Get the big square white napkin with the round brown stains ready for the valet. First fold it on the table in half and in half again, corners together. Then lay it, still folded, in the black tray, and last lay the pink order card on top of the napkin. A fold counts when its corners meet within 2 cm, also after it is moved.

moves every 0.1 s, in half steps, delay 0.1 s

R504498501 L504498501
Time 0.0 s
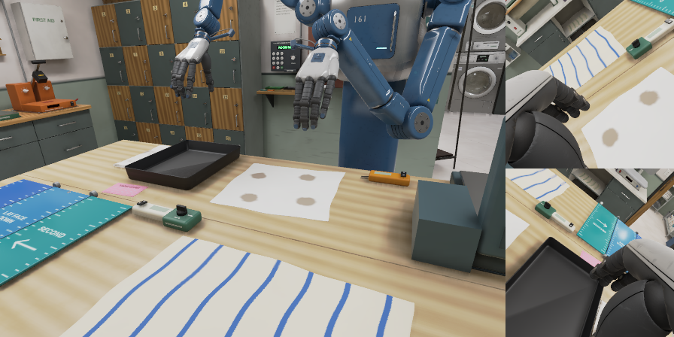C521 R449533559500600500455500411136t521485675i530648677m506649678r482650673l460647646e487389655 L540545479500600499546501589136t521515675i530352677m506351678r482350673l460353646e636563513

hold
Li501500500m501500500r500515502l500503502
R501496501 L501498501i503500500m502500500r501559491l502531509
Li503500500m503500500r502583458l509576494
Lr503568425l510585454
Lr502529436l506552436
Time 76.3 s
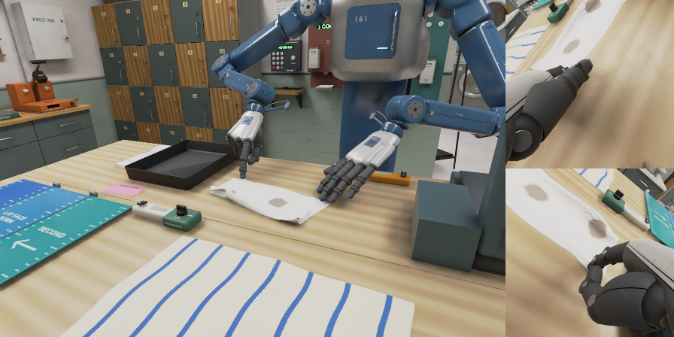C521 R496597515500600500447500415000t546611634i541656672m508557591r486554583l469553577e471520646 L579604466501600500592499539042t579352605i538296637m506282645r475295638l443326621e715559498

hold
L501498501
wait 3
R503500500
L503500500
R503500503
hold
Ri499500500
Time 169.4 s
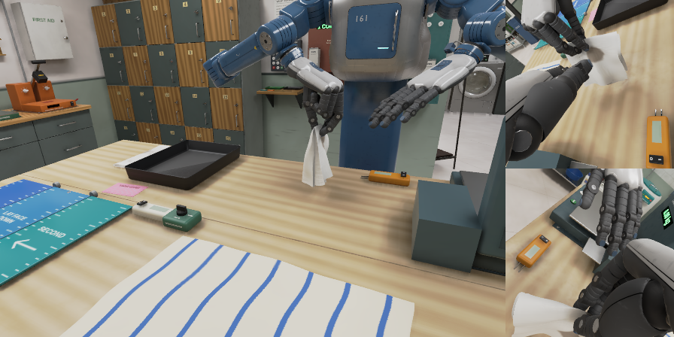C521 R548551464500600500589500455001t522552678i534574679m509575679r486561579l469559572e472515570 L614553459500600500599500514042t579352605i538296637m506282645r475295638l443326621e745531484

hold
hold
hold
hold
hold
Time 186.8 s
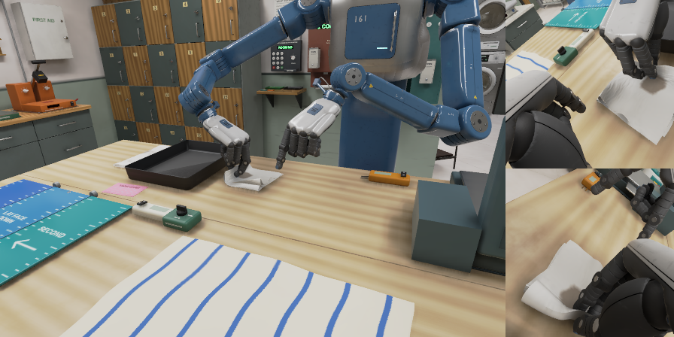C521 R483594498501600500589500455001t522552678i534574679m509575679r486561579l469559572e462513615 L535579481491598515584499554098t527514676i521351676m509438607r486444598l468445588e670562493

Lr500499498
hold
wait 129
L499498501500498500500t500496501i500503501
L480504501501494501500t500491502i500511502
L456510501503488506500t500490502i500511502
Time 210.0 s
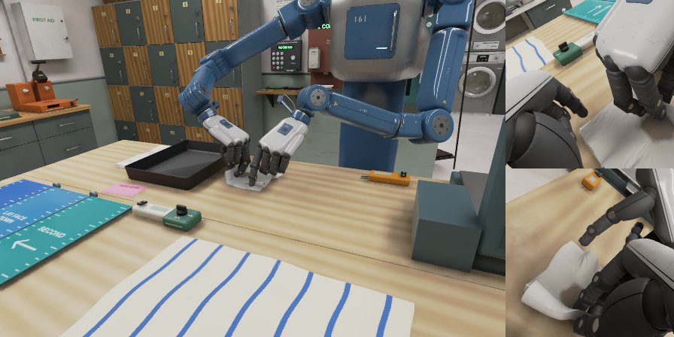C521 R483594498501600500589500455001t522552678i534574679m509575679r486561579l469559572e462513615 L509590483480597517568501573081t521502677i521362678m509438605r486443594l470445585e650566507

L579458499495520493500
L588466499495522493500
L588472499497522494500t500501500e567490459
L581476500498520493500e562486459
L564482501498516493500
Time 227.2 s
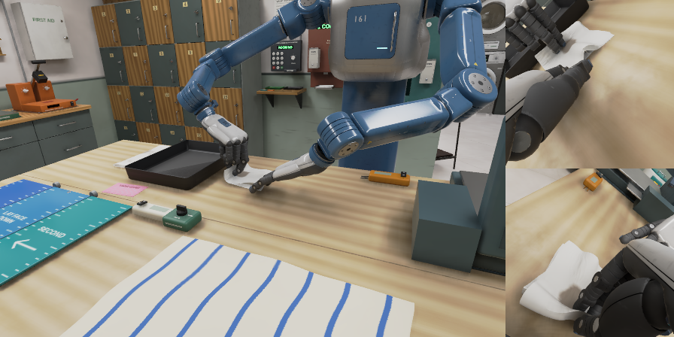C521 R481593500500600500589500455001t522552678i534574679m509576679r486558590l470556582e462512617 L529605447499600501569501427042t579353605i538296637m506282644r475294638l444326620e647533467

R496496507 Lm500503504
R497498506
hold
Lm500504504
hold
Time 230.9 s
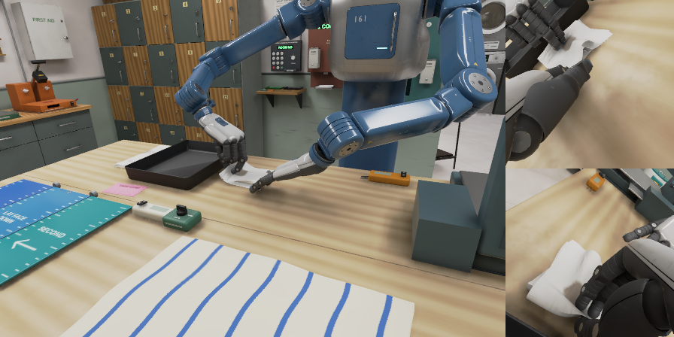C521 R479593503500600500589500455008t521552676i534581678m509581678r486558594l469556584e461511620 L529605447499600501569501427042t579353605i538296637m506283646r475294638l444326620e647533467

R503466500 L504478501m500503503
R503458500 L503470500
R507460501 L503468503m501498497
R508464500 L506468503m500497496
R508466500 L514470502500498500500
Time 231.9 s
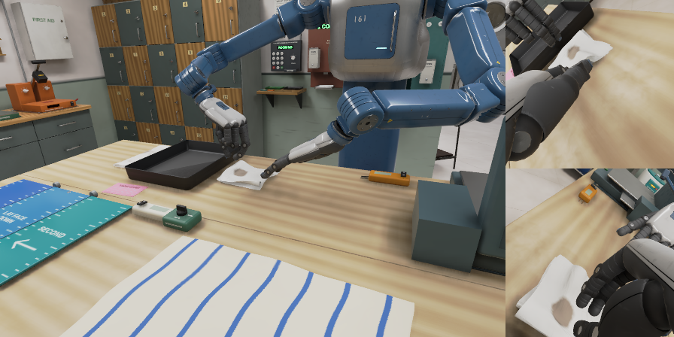C521 R481579502500600500589500455016t521548676i534585678m509585678r486558594l469556584e459506621 L542592449500600498575499434042t579353605i538296637m506283645r475294638l444326620e666533462

R517480496 L608464515503478500500
R517480496 L608466515503478497500
R518478495 L607466513503478497500
R518478495499502501500 L601466514503478497500
R517480496 L595470511503480497500
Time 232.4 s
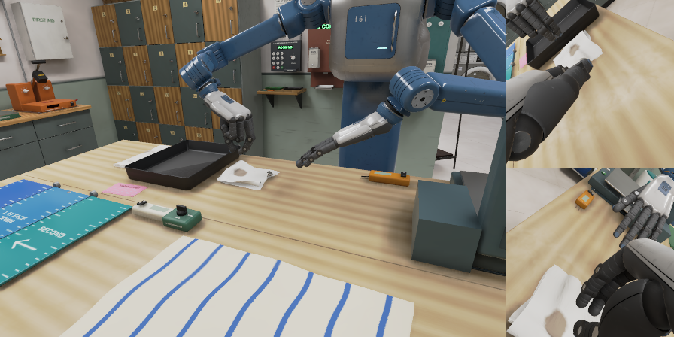C521 R486574501500600500589500455016t521548676i534585678m509585678r486558594l469556584e459505620 L570583452500600499587499451042t579353605i538296637m506283645r475294638l444326620e699534463

R513484498 L574478511503486497500
R510490498 L550484508501490499500
L524492503
R501498501
L503500503
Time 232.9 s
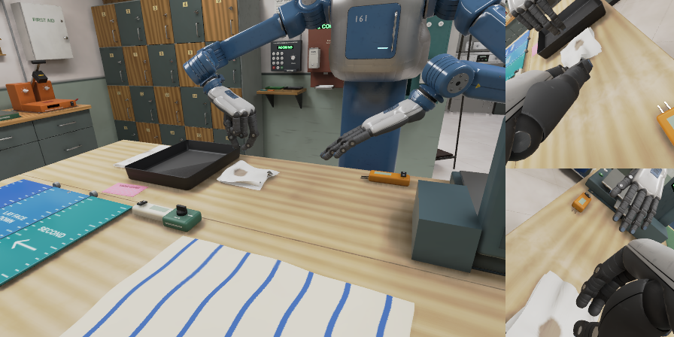C521 R488571500500600500589500454016t521548676i534585678m509585678r486558594l469556584e459505620 L586578453501600499593499463042t579353605i538296637m506283645r475294638l444326620e718531466

hold
L501500501
R504496501 L489512501
L476528500
L459544501
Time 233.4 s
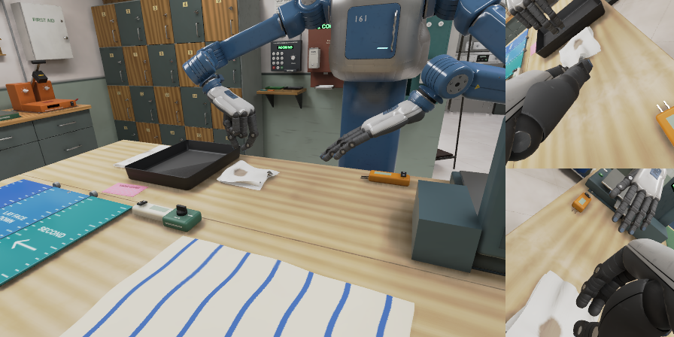C521 R488571500500600500589500454016t521548676i534585678m509585678r486558594l469556584e459505620 L585579453501600500593499462042t579353605i538296637m506283645r475294638l444326620e716532466

L448554498501500501500
L445556501
L449554500
L460542499
L472530501
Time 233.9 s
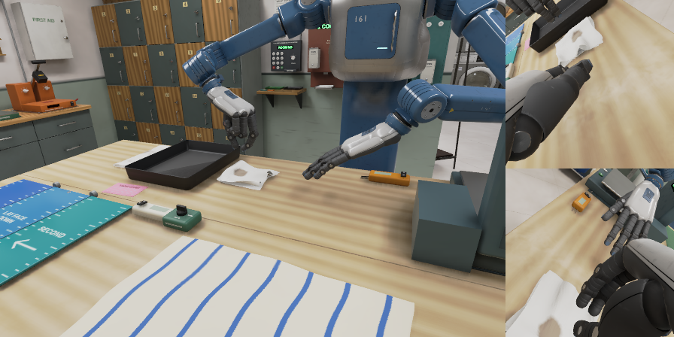C521 R488571500500600500589500454016t521548676i534585678m509585678r486558594l469556584e459505620 L572593453502600501593499462042t579353605i538296637m506283645r475294638l444326620e703538467

L487514502
L499502501
hold
hold
Ri500501501
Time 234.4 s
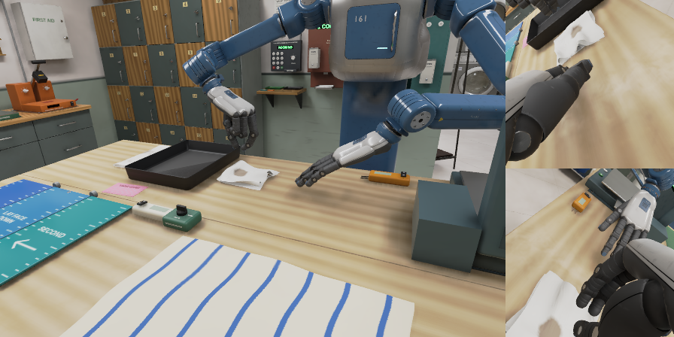C521 R488571500500600500589500454016t521548676i534585678m509585678r486558594l469556584e459505620 L568597453501600501593499462042t579353605i538296637m506283645r475294638l444326620e699540468

Rt520507500i502520503m500508503r500499502
Rt553529488i505561498m501540509r499497521l501499509
Rt567554467i504589480m500582500r494533566l495511542
Rt547570447i501585462m497609470r489606567l482560561
Rt504572440i499552466m496578467r490646514l471609528
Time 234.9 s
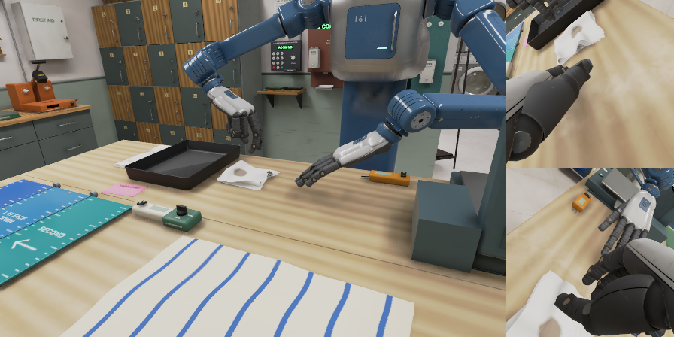C521 R488571500500600500589500454042t576576664i539648676m510631687r485558626l472556602e459505620 L568597453501600500593499462042t579353605i538296637m506283645r475294638l444326620e699540468

Rt488545460l479601491
Rt489517486i500509491m499513488r501532483l492547481
Rt496499503i501499502m500494505r501500500l498511491 L501498501
Rt495488516i502483516m500428528r502465522l501491507
Rt483479523i503471524m501361498r506392513l511440520
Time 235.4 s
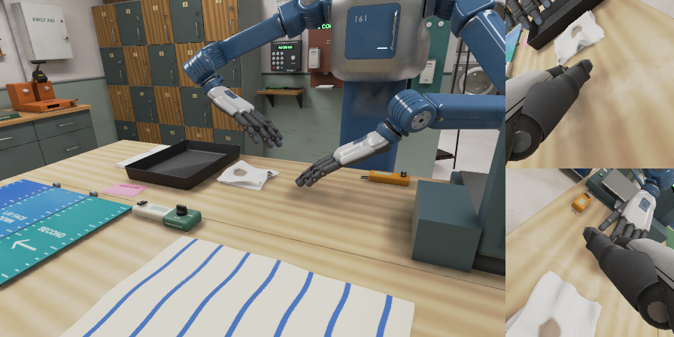C521 R488571500500600500589500454040t585644607i538701641m506710652r476695649l441667628e459505620 L568597453501600500593499462042t579353605i538296637m506283645r475294638l444326620e699540468

Rt471473521i503468522m501369437r509363456l524392489
Rt470479515m501429418r508406419l523405445
Rt482492502i500487507r503470432l523457437
Rt491497500i499491504m500499486r501499475l506495462
Rt498497499m500501492r500500494l500500490
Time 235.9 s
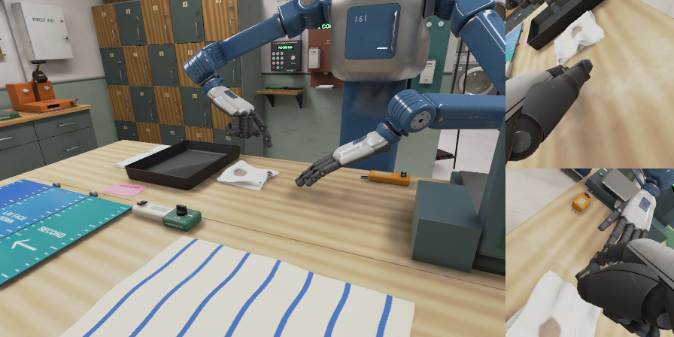C521 R488571500500600500589500454000t549614635i542663669m508556599r486552594l469552591e459505620 L568597453501600500593499462042t579353605i538296637m506283645r475294638l444326620e699540468

Rr500500497l500500496 L500498503
Rm500501495r500501495l500501497 L482498514
Rr500500497l500500497 L462500527
Rr500501498l500501498 L441500541499500501500
Rr500501499 L430500547
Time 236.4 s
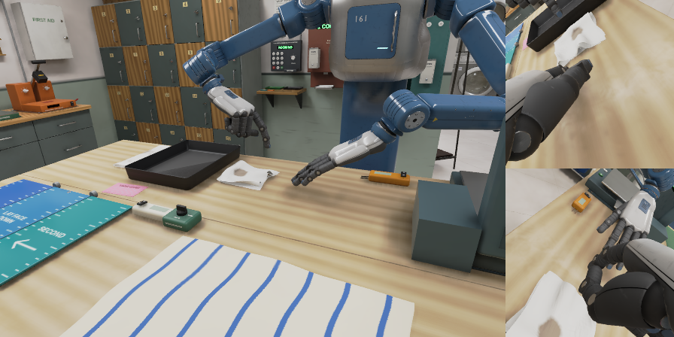C521 R488571500500600500589500454000t547611634i541657672m508557591r486553584l469553578e459505620 L564597456501600501593499462042t579353605i538296637m506283645r475294638l444326620e696541469

L425500550
L427500547500500503500
L438502541
L451504534
L466510523
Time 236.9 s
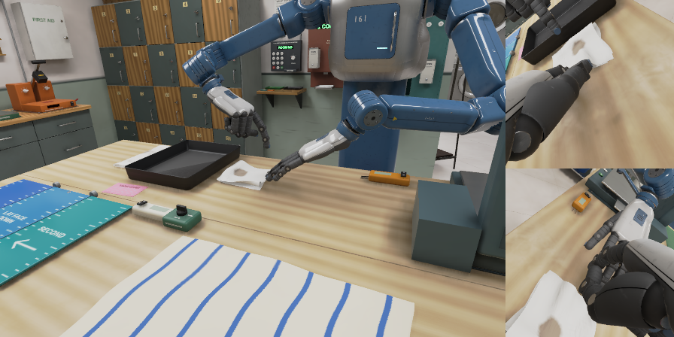C521 R488571500500600500589500454000t547611634i541657672m508557591r486553584l469554577e459505620 L545598468501600501593499462042t579353605i538296637m506283645r475294638l444326620e679545471

L478514515
L490514505
L497510497
L500506492
L498504490
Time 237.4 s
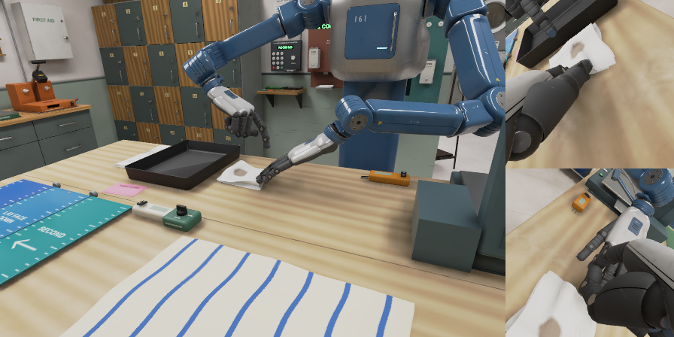C521 R488571500500600500589500454000t547611634i541657672m508557591r486553584l469554577e459505620 L539602471500600500593500462042t579353605i538296637m506283645r475294638l444326620e674547473

L497502489
L495502490
L497504492
L498504490
L498502490
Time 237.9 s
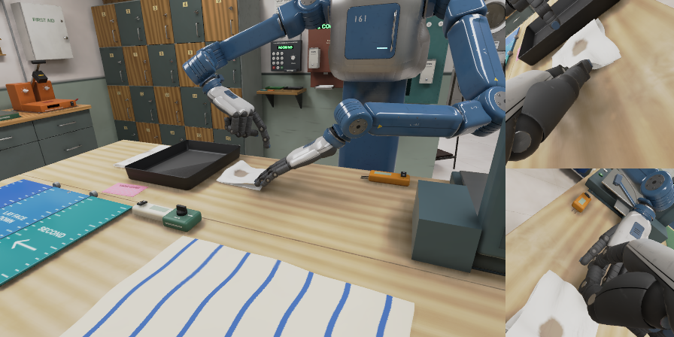C521 R488571500500600500589500454000t547611634i541657672m508557591r486553584l469554577e459505620 L537603468500600501593500462042t579353605i538296637m506283645r475294638l444326620e672547473

L498502490
L500502494
hold
hold
Lm500500501
hold
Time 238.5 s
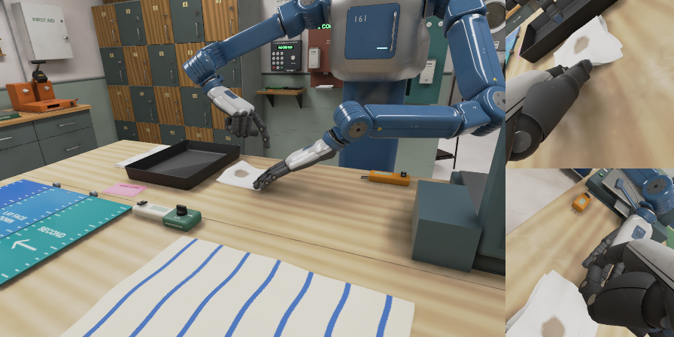C521 R488571500500600500589500454000t547611634i541657672m508557591r486553584l469554577e459505620 L536604466500600500593501462042t579353605i538296637m506282644r475294638l444326620e671546473

hold
hold
R497520494 Lm500501501
R491542489e506518476
R487562485
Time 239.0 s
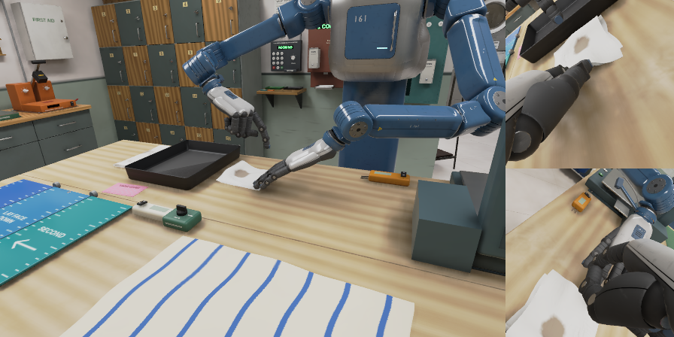C521 R488572500500600499589500454000t547611634i541657672m508557590r486553584l469554577e459506619 L536604466499600500593501462042t579353605i538296637m506282645r475294638l444326620e671546473

R485566481500500500500 L501500501499498499500m500501501
R489564485
R491550489 Lm500502501
R495534493500498503500
R500522497 L503500500
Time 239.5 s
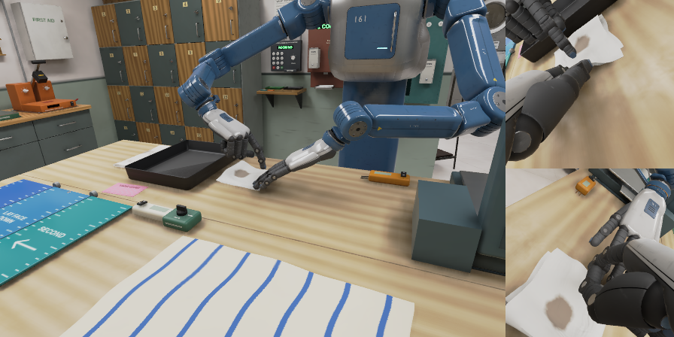C521 R484589495501600500589499454000t547611634i541657672m508557590r486553584l469554577e462513613 L536604466499600500593500463042t579353605i538296637m506282644r475294638l444326620e671547473

R501516499499500501500
R500516500
R500518500
R503516500 L501500501
R503508500 Lm499502503
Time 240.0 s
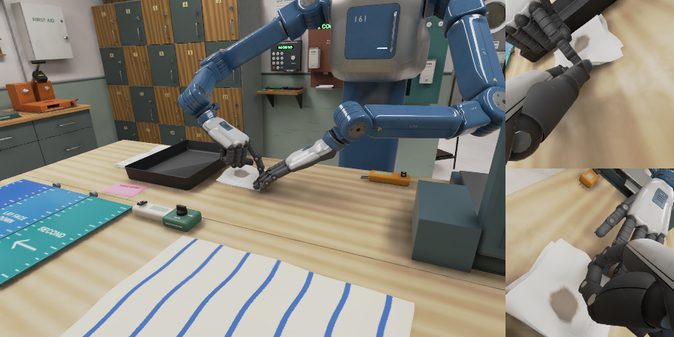C521 R483595495500600500589500455000t547611634i541657672m508557590r486553584l469554577e463515612 L536604466499600500593500463042t579353605i538296637m507282644r475294638l444326620e671547473

hold
R503498500
Lm499502503
hold
L503500500
Ri500499501
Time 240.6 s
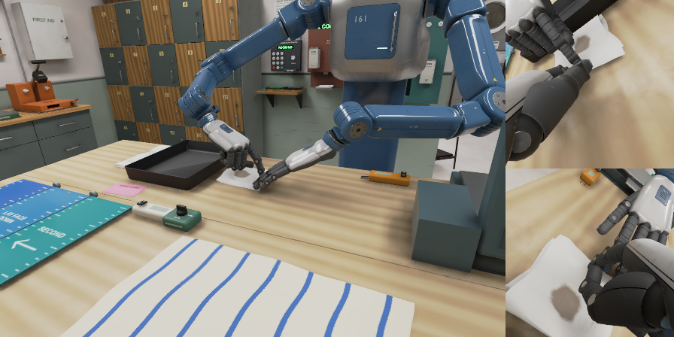C521 R483597495500600500589500455000t547611634i541656672m508557590r486553584l469554577e463516611 L536604466499600500593501463042t579353605i538296637m506282645r475294638l444326620e671547473

hold
R503496503 Lm499503503
R506498508
R509498514
R509498517
R509498519
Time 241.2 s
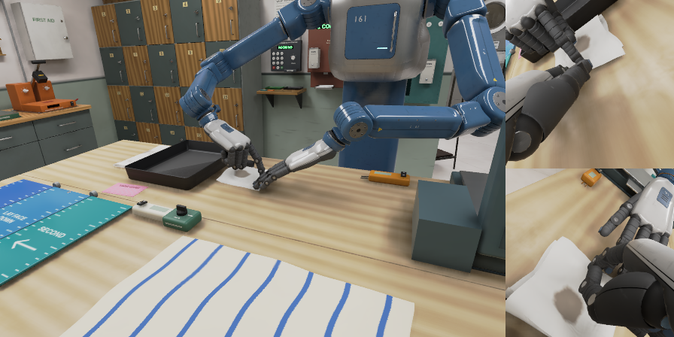C521 R484597496500600500589500455000t547611634i541656673m508557590r486553584l469554577e463516613 L536605466499600500593501463042t579353605i538296637m506282644r475294638l444326620e671547473

R509498519
R509498519
R509500517i500500499
R509500517
R509498519
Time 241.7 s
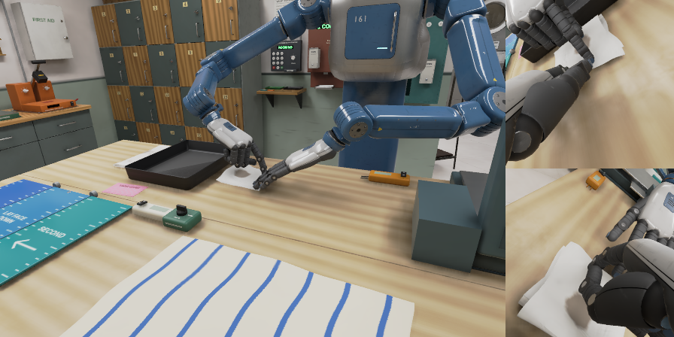C521 R486597501500600500589500455000t547611634i540656672m508557590r486553584l469554577e463514617 L536604466499600500593501463042t579353605i538296637m506282644r475294638l444326620e671547473

R509498519i501500500
R508498518
R509498517 Lm500503504
R509498517
R508498518i500499501e496492507
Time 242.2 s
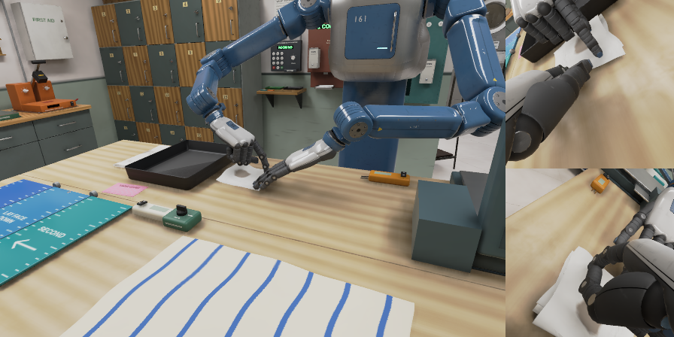C521 R488597505500600500589500455000t547611634i541656672m508557590r486553584l469554577e462513621 L536604466499600500593501463042t579353605i538296637m506282644r475294638l444326620e671547473

R509498519 Lm499504503e491492492
R509498519
R508498518
R508498515
R508498510
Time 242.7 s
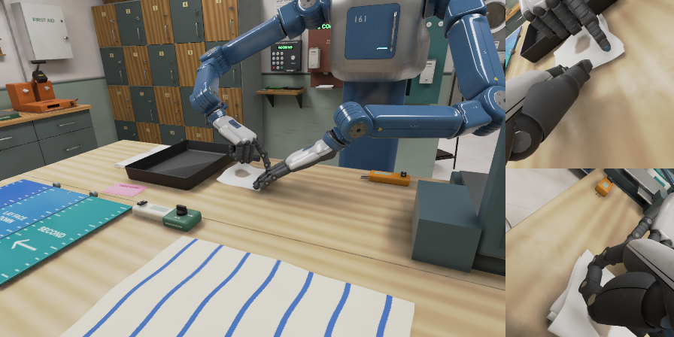C521 R489597510500600500589500455000t547611634i541656672m508557590r486553584l469554577e461510625 L536605466499600500593501463042t579353605i538296637m506283644r475294638l444326620e671546472

hold
hold
Lm500503504
R501498501i501500500
hold
Lm499503504
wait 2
R506490500 L504492498
R511484499 L504488496
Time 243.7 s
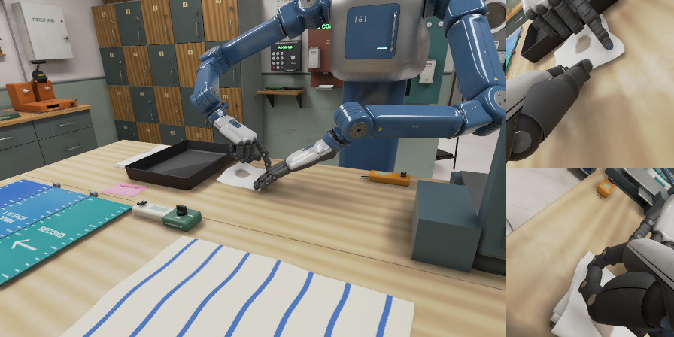C521 R490597511500600500589500455000t547611634i541656673m508557590r486553584l469554577e461510626 L536604466499600500593501463042t579353605i538296637m506282645r475294638l444326620e671546472

R521484495 L507488490
R529490492i499500500 L509494484500502497500m500501501
R533492490 L510496480500502497500m500499500
R531494493 L508498480m500498498
R520496496 L505498488m500499498
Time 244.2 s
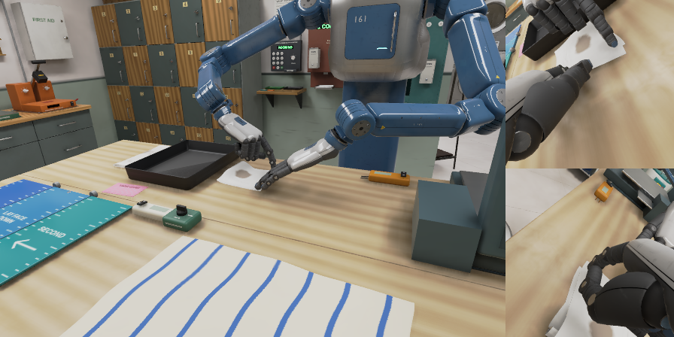C521 R495594509500600500589500455000t547611634i541656673m508557590r486553584l469554577e461510625 L538603463501600500593499462041t579353605i538296637m506284647r475294638l444326620e671544471

L504498498m500500499
Lm500501500
R503498503
Lm501494491
Lm501493489
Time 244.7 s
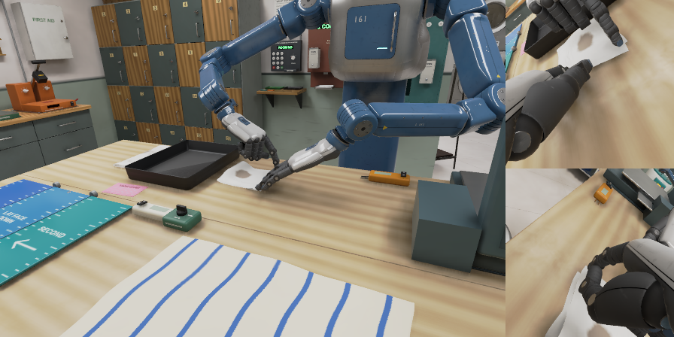C521 R497594508500600500589500455000t547611634i541656673m508557590r486553584l469554577e462511625 L538603461500600500593500462039t579353605i538296637m506287651r475294638l444326620e671544470

R503498500 Lm501493488
R504500496 Lm500498496
R507504493 Lm500500501
R508508494499502501500 Lm500503505
R508508497 Lm500502503
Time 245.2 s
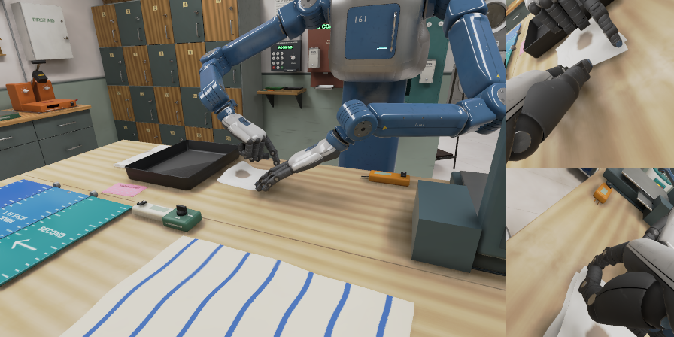C521 R497595507500600500589500455000t547611634i541656673m508557590r486553584l469554577e462512624 L538603461501600500593499462043t579353605i538296637m507280642r475294638l444326620e671544470

R506508500
R503506500
hold
hold
hold
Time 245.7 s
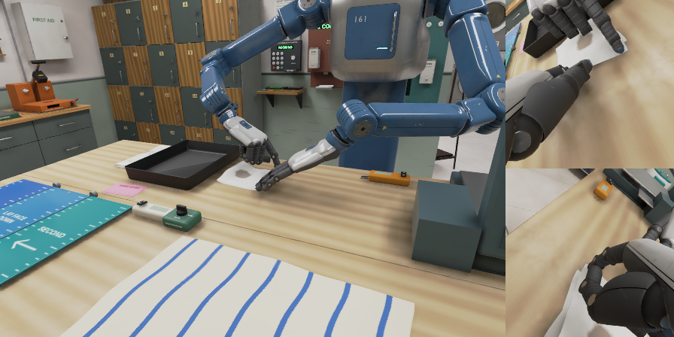C521 R498597507500600500589500454000t547611634i541656673m508557590r486553584l469554577e462513623 L538603461501600500593499462042t579353605i538296637m507282645r475294638l444326620e671544470

hold
hold
R503500500
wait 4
Ri500500499
hold
hold
hold
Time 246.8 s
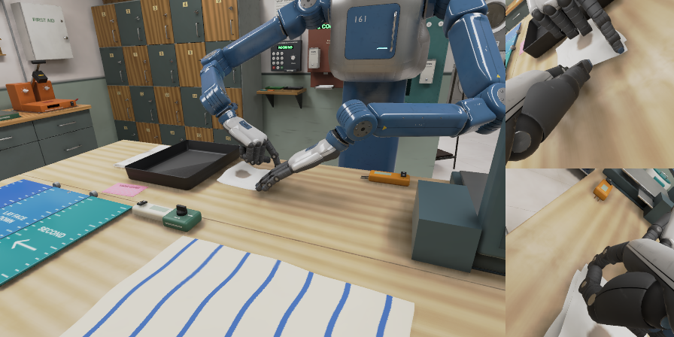C521 R498597506500600500589500454000t547611634i541656672m508557590r486553584l469554577e462513623 L538603461501600500593499462042t579353605i538296637m507282645r475294638l444326620e671544470

R502498504i500500501
R500498506
R497498506
R497498506
R497498506i500498501
R497498506
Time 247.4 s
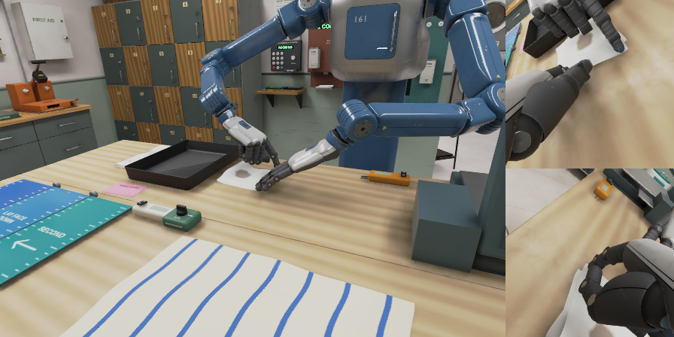C521 R497597507500600499589500454000t547611634i541657672m508557590r486553584l469554577e462513624 L538603461501600500593499462042t579353605i538296637m507282645r475294638l444326620e671544470

R497498506
R499498507
R499498507i500498500
R497498506
R497498506
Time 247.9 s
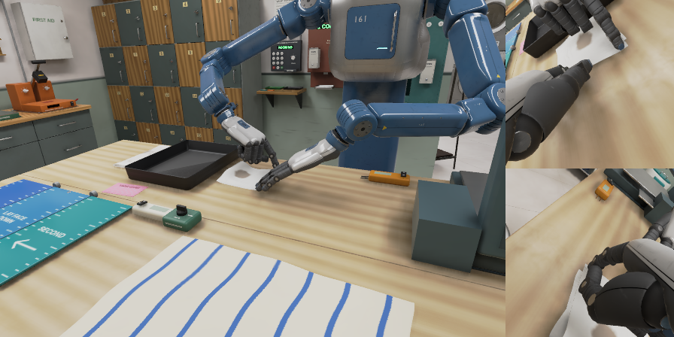C521 R496597509500600499589500454000t547611634i541656672m508557590r486553584l469554577e462512625 L538603461501600500593499462042t579353605i538296637m507282645r475294638l444326620e671544470

R497498506
hold
hold
Ri501499501
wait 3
R502488504 L504482504
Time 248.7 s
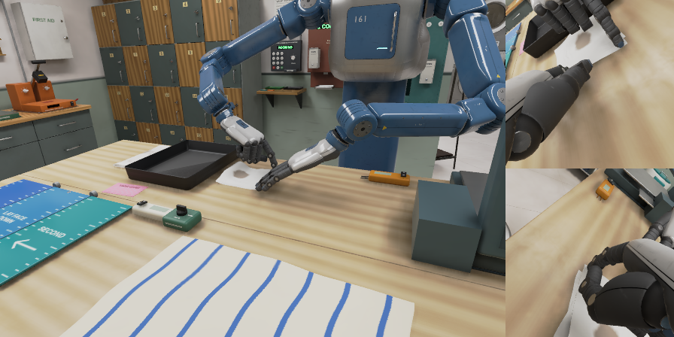C521 R495597509500600500589500454000t547611634i541655673m508557590r486553584l469554577e462511626 L538603461501600500593499462042t579353605i538296637m507282645r475294638l444326620e671544470

R500478506 L508468512
R493480510i499500500 L522470536
R488490516i499501499 L537488561
R483496522 L546500574
R483496522501498499500 L545500579
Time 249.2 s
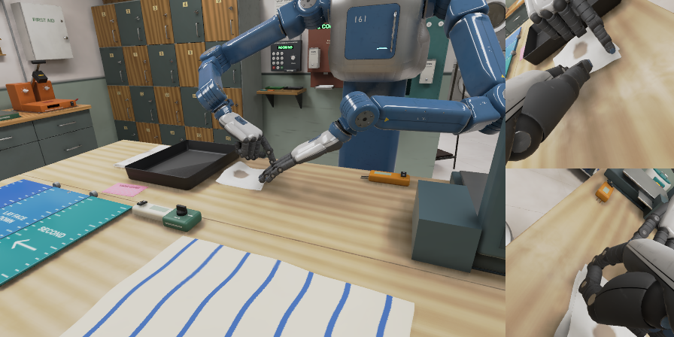C521 R494594511500600500589500454000t547611634i541655673m508557590r486553584l469554577e461509628 L542599468501600500593499462042t579353605i538296637m507282645r475294638l444326620e677545471

R483496522 L543500577
R483498519 L540500572
R488502516501500501500 L528506555
R495506509 L516512539
R499510504 L501518523
